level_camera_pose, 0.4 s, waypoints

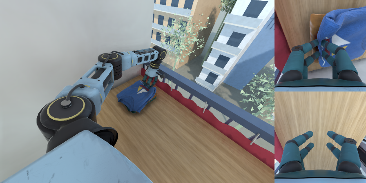R 397 433 -84, 0 100 0, -71 0 -71, 35, tips 18 -26 131, 19 26 131, -19 26 131, -19 -26 131. L 75 508 547, -20 97 -16, -74 -26 -62, 0, tips 17 6 131, 19 -10 131, -19 -7 130, -19 9 132. Base. Head 50 46. Camera 580, 0 72 69, 100 0 0
R599608229500600500429500429035t500500500i500500500m500500500r500500500 L519627387480597484426474438000t500500500i500500500m500500500r500500500 B500500500 E500500

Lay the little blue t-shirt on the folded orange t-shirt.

R599608229500600500429500429036t500499500m500501500 L520627387479596484423473443000t501473483i500536474m500533475r500461471
